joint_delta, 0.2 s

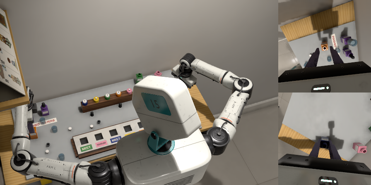R joints 89 53 -99 85 -90 80 -82, 514 -340 57, 0 0 -100, 91 41 0, 34. L joints 69 57 -58 76 -104 101 96, 515 440 111, 0 0 -100, 99 -15 0, 47. Torso joints 348. Base. Camera -544 404 1728, 54 -26 -80, -35 -94 7

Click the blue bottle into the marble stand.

R499500500499500499500489 B500500500
